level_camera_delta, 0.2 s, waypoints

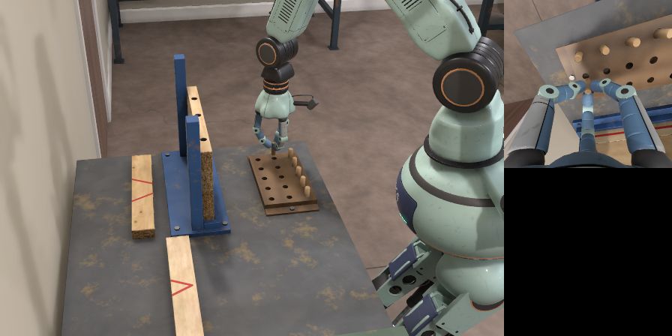R 64 811 1322, 0 100 0, -57 0 -83, 7, tips 0 -12 145, 11 6 145, -10 5 145. Base. Camera 876, 1 56 83, 100 -1 0

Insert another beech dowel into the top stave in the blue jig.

R482464474499500500493t500507497i492496495m508495495 B500500500
